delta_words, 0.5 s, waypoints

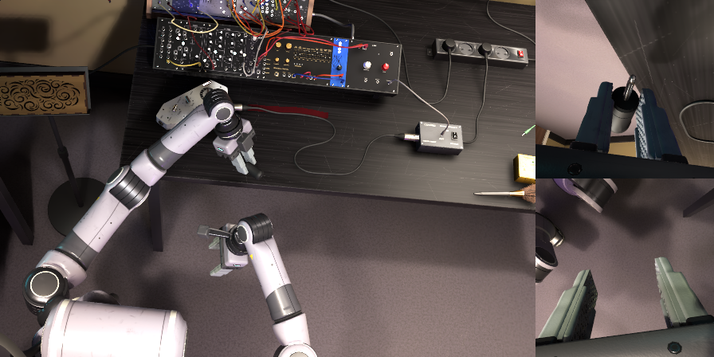R 66 1547 493, -34 94 -3, -8 0 100, 56. L 130 1522 736, 38 89 -26, 57 0 82, 24. Camera 2347, 11 90 41, 99 -12 0

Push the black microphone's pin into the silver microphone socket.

R left 34 up 3 away 42 tipaway 7 cw 41 tipleft 22 L left 83 down 3 near 50 tipaway 1 cw 38 tipleft 1 close 24
